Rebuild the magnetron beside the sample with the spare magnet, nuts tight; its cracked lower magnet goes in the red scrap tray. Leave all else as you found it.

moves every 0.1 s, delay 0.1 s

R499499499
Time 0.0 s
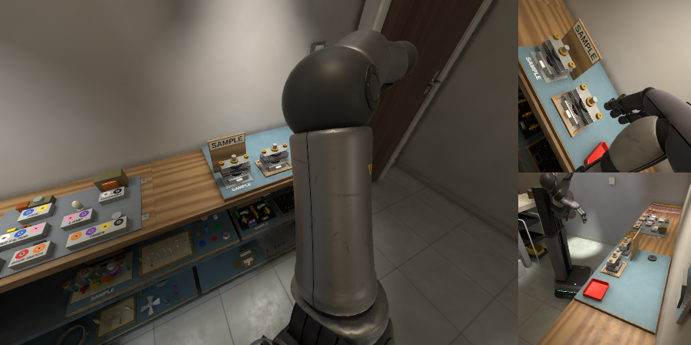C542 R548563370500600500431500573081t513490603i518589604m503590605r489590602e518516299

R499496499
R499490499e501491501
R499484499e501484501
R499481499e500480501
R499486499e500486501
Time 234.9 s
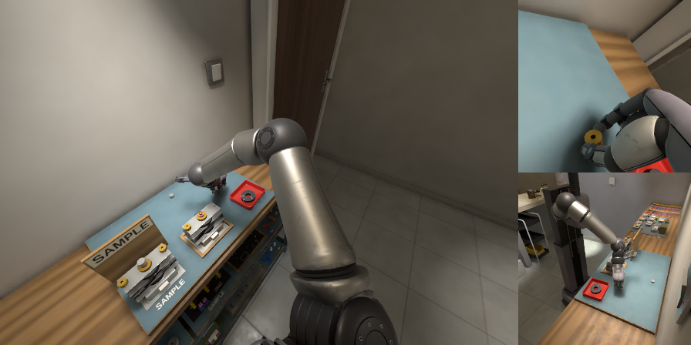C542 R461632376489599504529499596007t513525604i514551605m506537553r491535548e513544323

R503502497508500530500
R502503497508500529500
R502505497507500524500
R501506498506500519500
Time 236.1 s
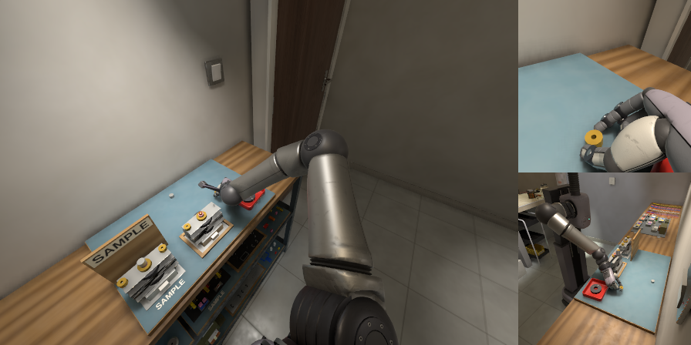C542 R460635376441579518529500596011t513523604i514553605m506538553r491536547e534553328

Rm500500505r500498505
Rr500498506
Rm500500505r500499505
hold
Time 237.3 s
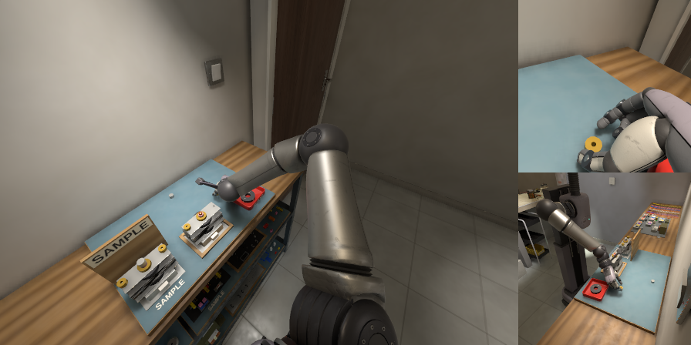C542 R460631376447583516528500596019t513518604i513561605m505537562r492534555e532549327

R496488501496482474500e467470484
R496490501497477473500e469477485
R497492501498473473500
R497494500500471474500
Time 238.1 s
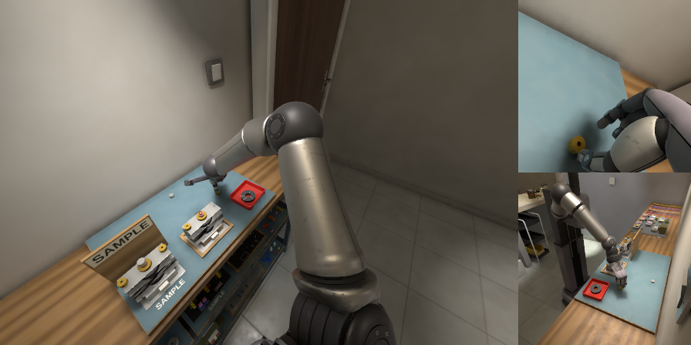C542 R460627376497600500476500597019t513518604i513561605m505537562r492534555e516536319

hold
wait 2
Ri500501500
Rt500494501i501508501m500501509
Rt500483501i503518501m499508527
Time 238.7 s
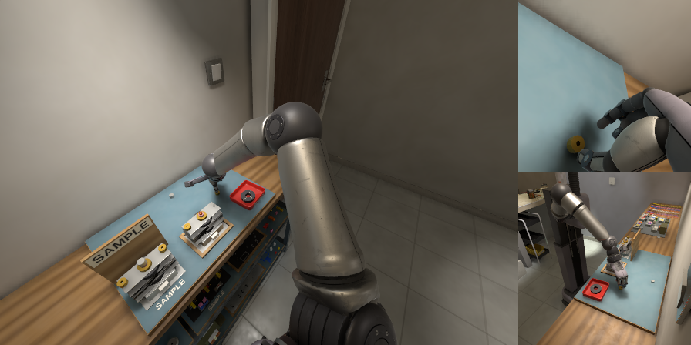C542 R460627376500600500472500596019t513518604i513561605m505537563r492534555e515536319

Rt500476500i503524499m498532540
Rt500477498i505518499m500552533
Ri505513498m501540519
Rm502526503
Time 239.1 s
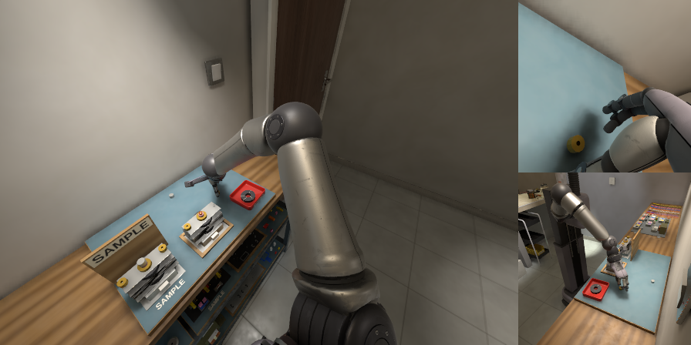C542 R460627376500600500472500596079t512492604i518587605m504579606r492534555e515536319

Rm501510499
hold
hold
hold
R500503497t500510501i500494501m500494500
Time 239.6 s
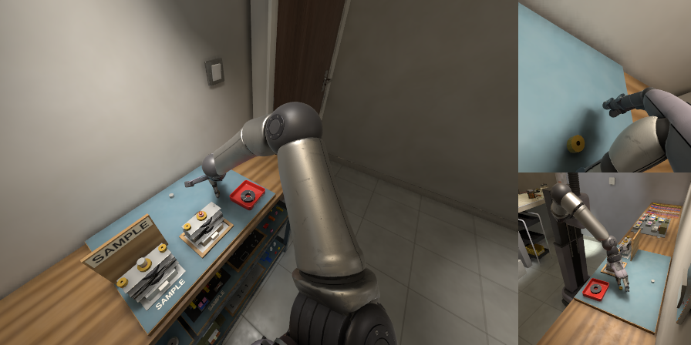C542 R460627376500600500472500596081t513490603i520588605m505589605r492534555e515536319

R500507496t500516501i500488501m500488500
R500510496t500515501i500489500m500488500
R500511497t500512500m500488500
R500511498t500513500i500493499m500488500
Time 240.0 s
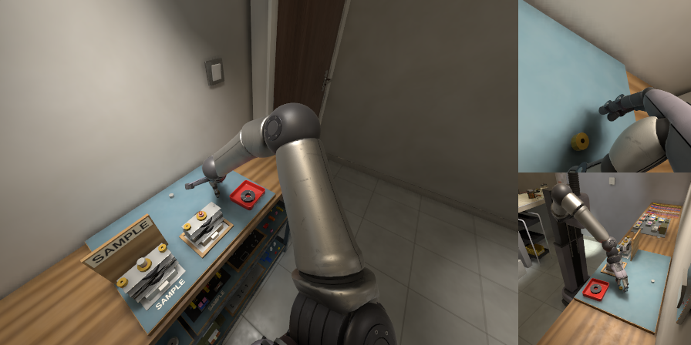C542 R460630375500600500472500596060t513504605i520576606m505578605r492534555e514537320

R500511499t500514500i500489500m500488500
R500510499t500506500i500488500m500488500
R500508499t500507500i500488500m500488500
R499505499t500510500i500488500m500488500
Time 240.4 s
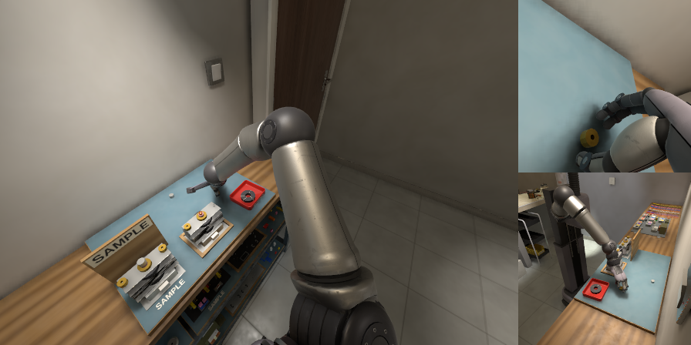C542 R460634375500600500472500596036t513516605i520565605m505564605r492534555e513539321

R500503499i500488500m500489500
Rt500506500i500494500m500495500
Rt500504500i500495500m500496500
Rt500502499i500498499
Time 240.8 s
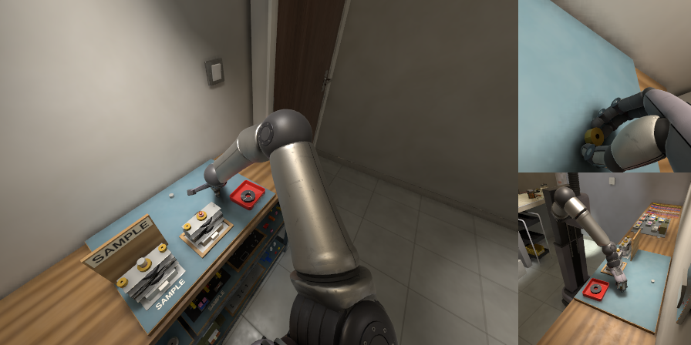C542 R460635375500600500472500596016t513525605i520554606m505553605r492534555e512540321

Rt501507498i500495499m500496499r500500499
Rt501512496i499493498m500494497r500500497
Rt501514496i499493498m500493497
Ri499493498
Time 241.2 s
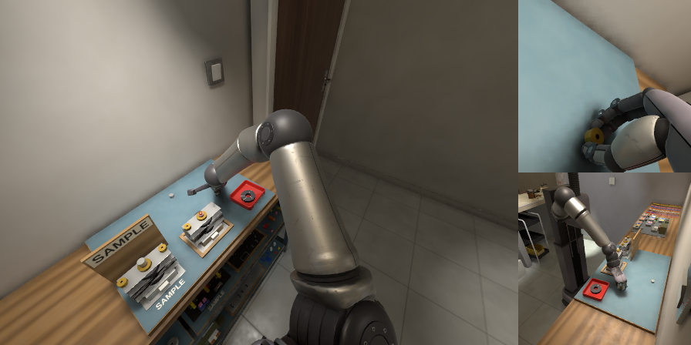C542 R460635375500600500472500596012t513527604i520551605m505551605r492534553e512540321

Rt501513496r500500498
Rr500500498
Rt501512496r500500498
hold
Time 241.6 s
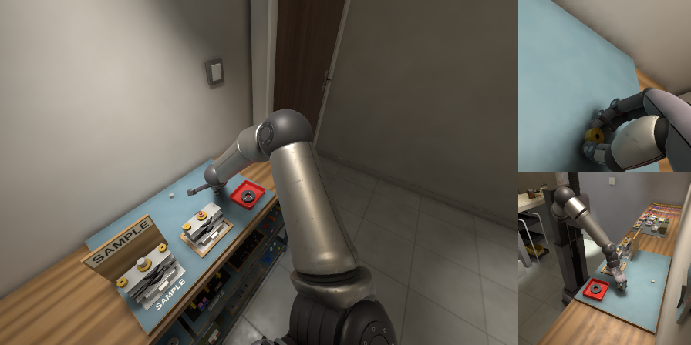C542 R460635375500600500472500596012t513527604i520551605m505551605r492534550e512540321

Rt501511497r500501498
hold
Rt501510497r500501498
Ri499495498m500495498r500501498
Rt501509497
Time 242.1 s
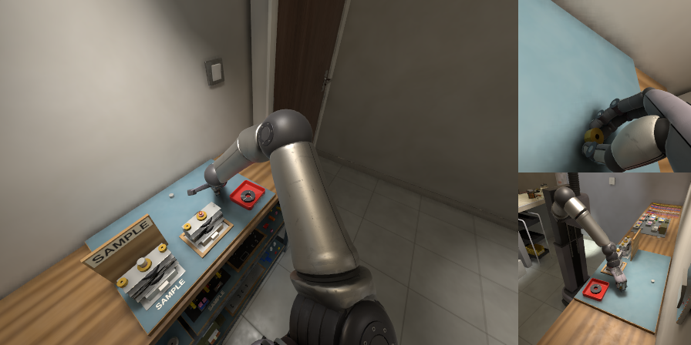C542 R460635375500600500472500596012t513527604i520551605m505551605r492535549e512540321

Ri499496499m500496499r500501499
R499498498r500501499
R500492496500499500500t501512497i499494499m499495498
R501485492500497500500t501512496i498493498m499493497
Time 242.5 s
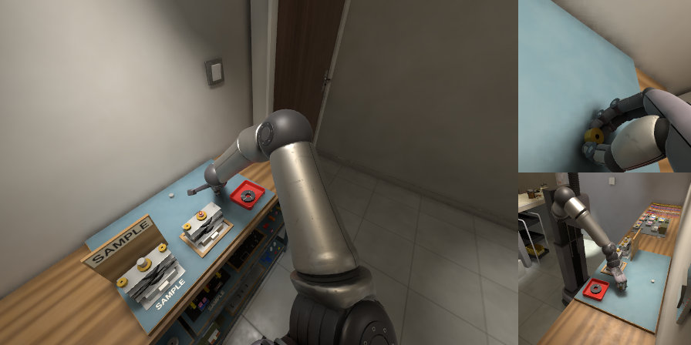C542 R460635375500600500472500596012t513527604i520552605m506551605r491536547e512540321

R503475485500493500500t501511497
R504466479500489500500t501509497i499494498m500495498
R505461473500486500500t501508498i499495498m500496498
R506460469500484500500t501507498i500496498
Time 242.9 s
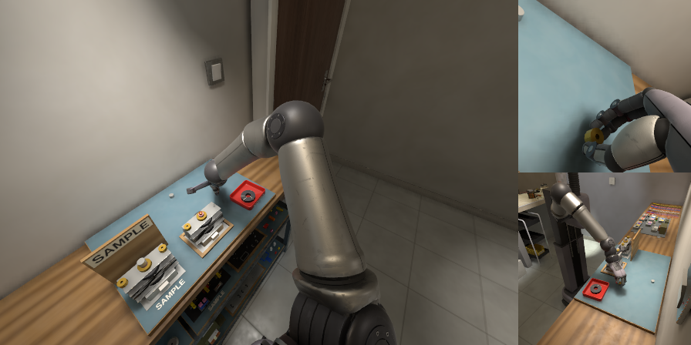C542 R461626370500600500464500593012t513526604i520551606m505551605r491536547e519532317

R506462467500483500500t501507498
R506463467500483499500t501509498i499496499
R506464467500483499500t501512496i499494498m500495498
R505467466500483500500t501514496m500494498
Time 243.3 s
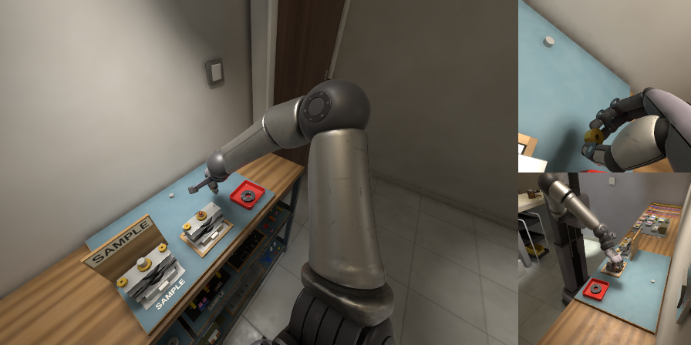C542 R463613359500600500446500584013t513526604i520551605m505550605r491536547e531524310

R506479465499483500500i499493498
R506492465499483500500
R505506471499485500500t501512496
R503513479500489500500t501510497i498494498
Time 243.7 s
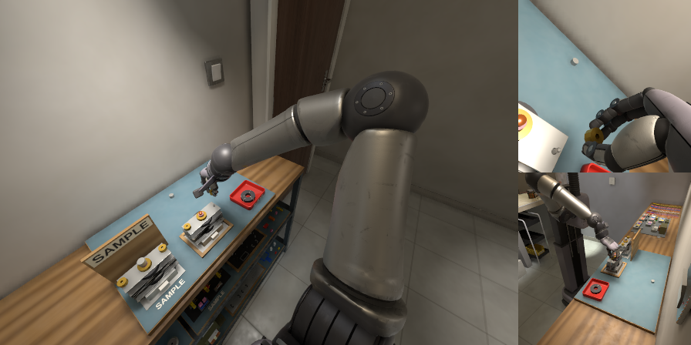C542 R465606349500600500432500573012t513527604i520551605m506551605r491536547e540523307

R501511488500494500500t501508498i499495499m499495498
R500506494t501507498m500496498
Rt501506498i499496499r500500501
Rt500505499m500497499
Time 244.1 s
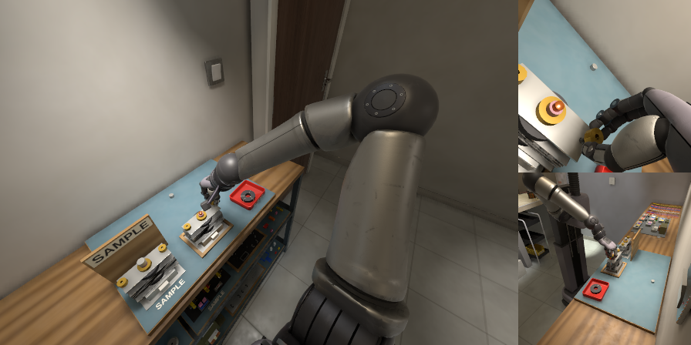C542 R466610344500600500425500566012t513526604i520551606m505550605r491536547e542523307

Rt500505499i499497499m500498499r500499502
Rt500507498
Rm500497499
hold
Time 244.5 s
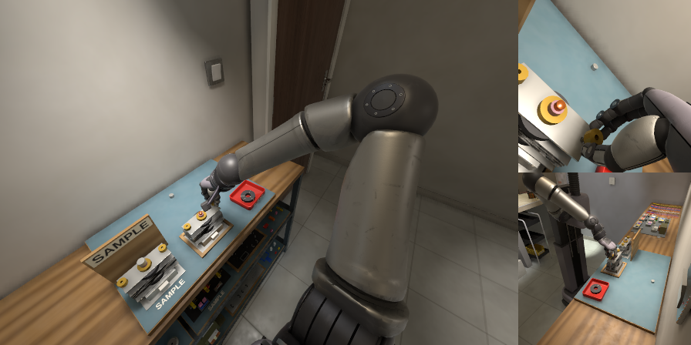C542 R466610344500600500425500566013t513525605i520551606m505550605r491535548e542523307

R499500500t501508498i500496499
Rt501509497i499495498m500495498r500501499
hold
Rt501509498
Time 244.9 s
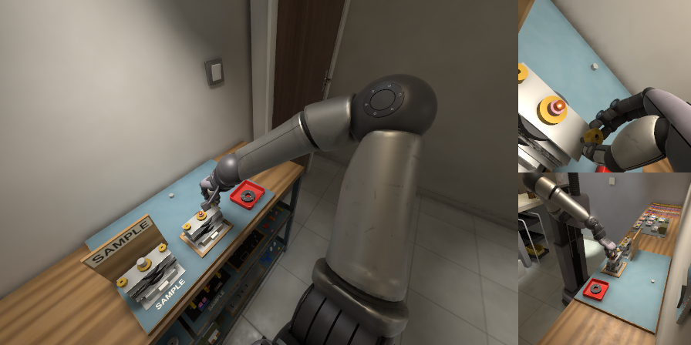C542 R466610344500600500425500566013t513526604i520551606m506551605r491535548e542523307

Rt501511497i499494498r500500499
Rt501514496i499493498m499494497
R499500499
R498501500500499500500t501513496
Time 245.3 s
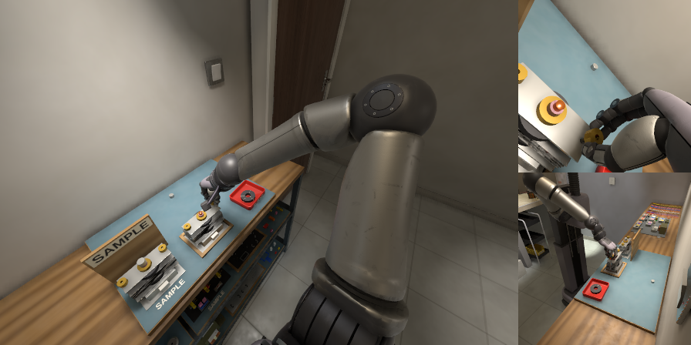C542 R466610344500600500425500566012t513526604i520551605m505550605r491536547e542523307

R498503500t501512497i499494498
R499503500
R499504499t501511497m500495498
R499504499t500510497i499495498m500496498
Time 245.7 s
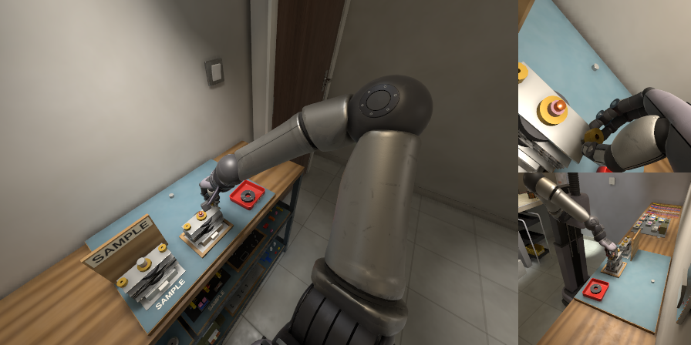C542 R466611344500600500424500565012t513526605i520551605m505550605r491536547e541524308

R499503499t500507498i499496499m500497499
Rt500506498i499497499
Rt500505498m500497499r500500501
hold
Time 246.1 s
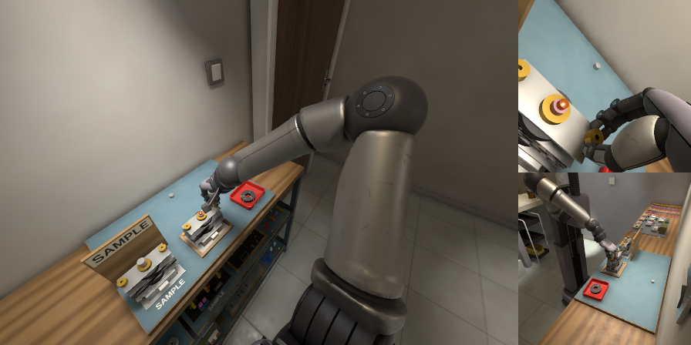C542 R466612344500600500424500565013t513526605i520551605m505550605r491536547e540524309

Rt501508498
Rt501512497i499494499m500495498
R500500499t501515496i499493498m500494497
R500502499m500493497r500500499
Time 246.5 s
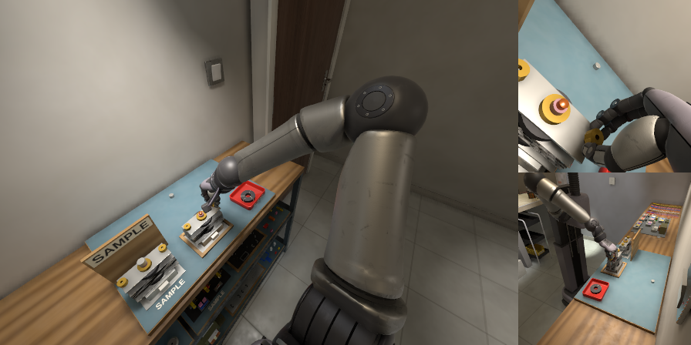C542 R466612344500600500424500565012t513526604i520551606m505550605r491536548e540524309

R500503498500510499500t501512496m500494497e500505505
R500503498500527499500t501509497i499495498m500495498e494505506
R500501498500546499500t501507498i499496498m500496498
R500500498501559500500t501506499i499497499m499496499
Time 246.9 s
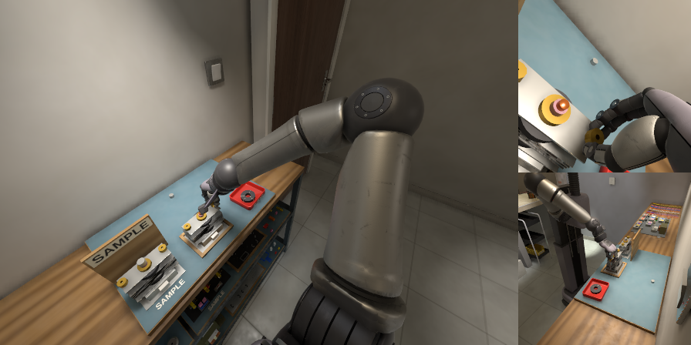C542 R466613344501600500432501573012t512527604i520551605m506551605r491536547e540525310

R500500498501566500500t502509498i499495499m499495498
R500500498501568500500t502513496i499493498m499493497
R500500498501568500500
R500500498501568500500t502510497i499494498m500495498
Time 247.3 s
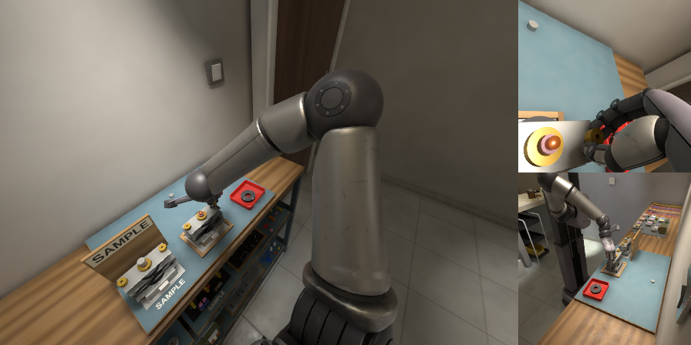C542 R466613344500600500510500600012t513527604i520551605m505550605r491536547e520522308

R499500498501568500500t501509498i499495499
R499500498500568500500t501508498i499496499m500496499
R499500498500568500500
R499500498500568500500t501506498i499497499m500497499
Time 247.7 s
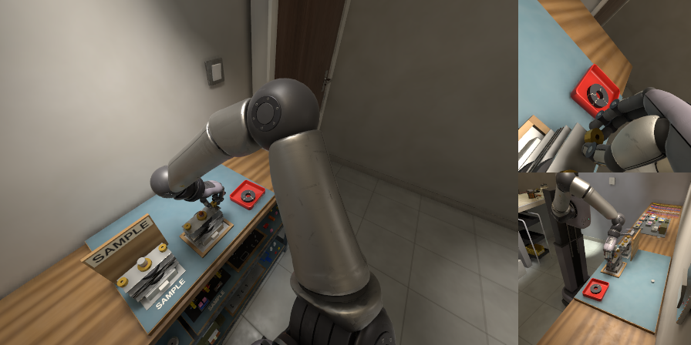C542 R466613344500600500580500560012t512526605i520551606m505550605r491536547e504528309

R499500498500568500500t501505499m500498499r500500501
R499500498500568500500t501503499i499498499r500499502
R499500499500568500500r500499503
R499500499500568500500t501505499i499496499m500497499
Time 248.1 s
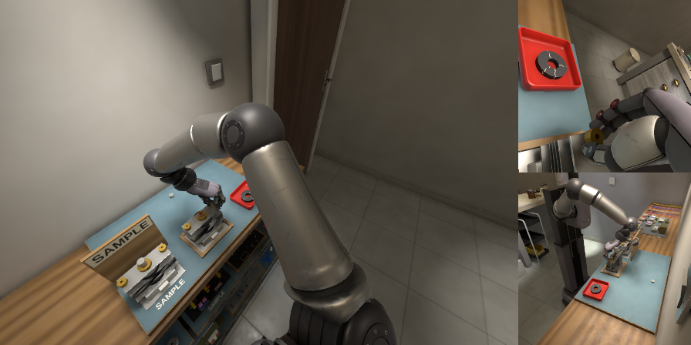C542 R466613344500600500598500483013t513526604i520552606m505551605r492535548e498537313

R499500499500569500500t501508498i499494498m500496498r500500501e521527527
R500500499500569501500t501513496i499492497m500494497r500501499e538527532
R501500499500569501500r500501498e553528533
R501500500500569500500m500495498e560526527
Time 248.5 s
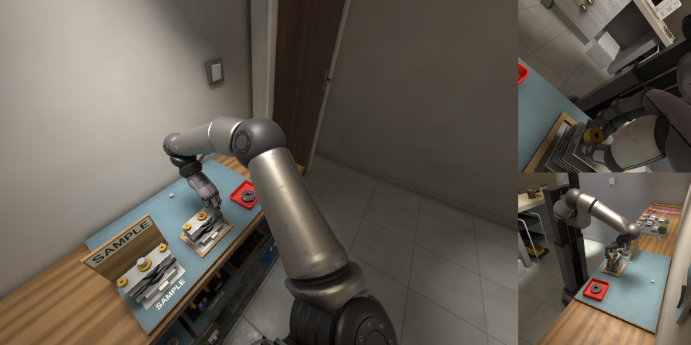C542 R465613344501600500562500422012t514526604i520551605m505550604r491535550e504544320

R500499499500569500500t501514496r500500498e566526521
R500499499500569500500e571526514
R501499499500569500500
R501499499501569501500
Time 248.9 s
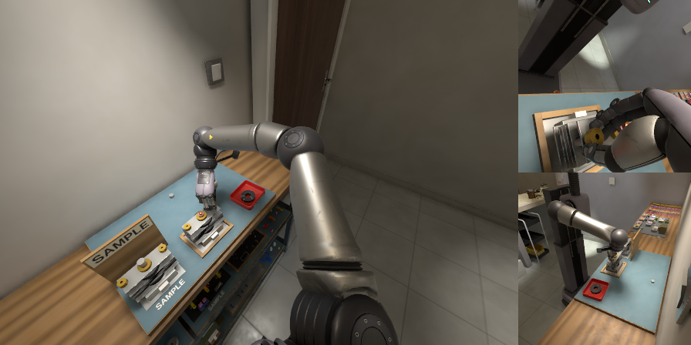C542 R465613344501600500485500401012t512526604i520550605m505549604r492536547e525552328

R500499499501569501500t504513496i498494498r500501500e563503490
R500499498501569501500t504511497
R500499498500566501500t505510497i499495499m500496499
R500499498501562501500e533483481
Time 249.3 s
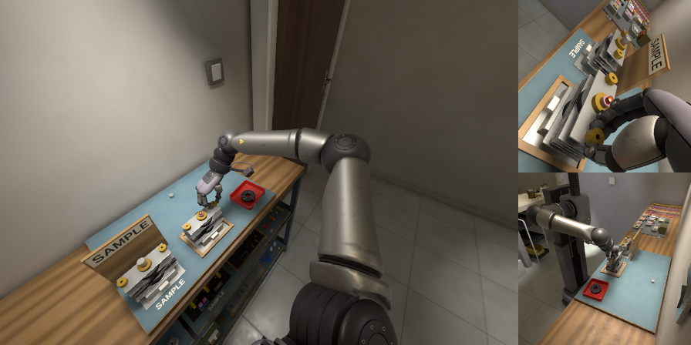C542 R466613344502600500417502444012t511527604i520551605m505550605r491536547e546554326

R500499498500547502500
R500499497501528502500t503508498
Rt503507498i498495498m500496498
Rt503506499i499496499m500497499r500499500
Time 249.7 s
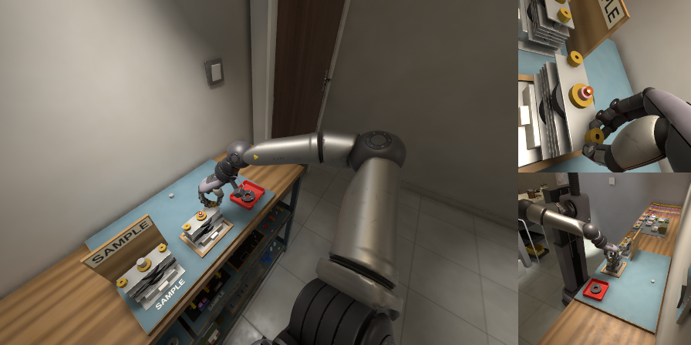C542 R466613344500600499400500501012t512526604i520551605m505551605r491537547e555549320

Rt503505499i499497499r500499501
Rt503506498
Rt501503499i499498499m500498499
R500499498t500501500i500499500m500499500r500501499
R500499498500489500500t500499500i500501500m500501500r500501499
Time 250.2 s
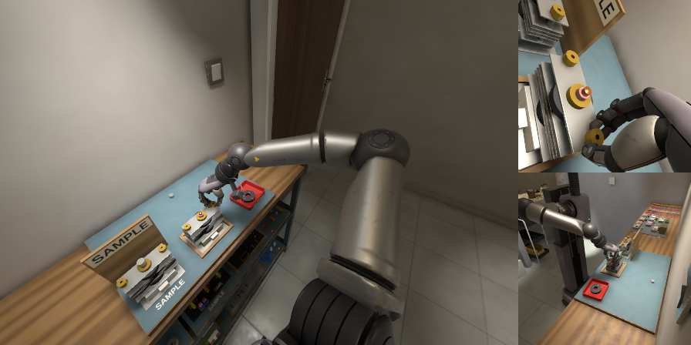C542 R466613344500600500400500505013t512525604i520551605m505551605r492536548e555548320

R500500498500472499500t500497500i500503500m500503500
R501500499500454499500t500496500i500504500m500504500
R500500500500442500500t500495500i500506500m500506500r500499502
R499499499500435501500t500497500m500506499r500499504
